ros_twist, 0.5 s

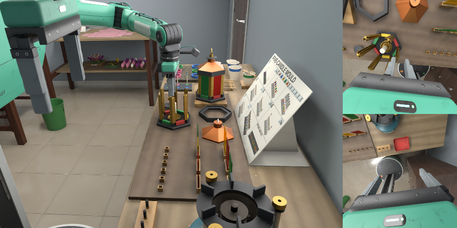R 403 -296 434, 0 0 -100, 0 -100 0, 110. L 513 303 180, 1 0 -100, -9 -100 0, 26. Base. Camera 594 -660 575, -8 89 -45, 100 7 -3

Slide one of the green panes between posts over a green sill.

right_twist: {linear: {x: 0.001, y: 0.000, z: 0.000}, angular: {x: 0.00, y: 0.00, z: 0.00}}
right_gripper: {position: 0.110}
left_twist: {linear: {x: 0.098, y: -0.175, z: 0.009}, angular: {x: 0.01, y: -0.01, z: -1.53}}
left_gripper: {position: 0.026}
cmd_vel: {linear: {x: 0.000, y: 0.000}, angular: {z: 0.000}}
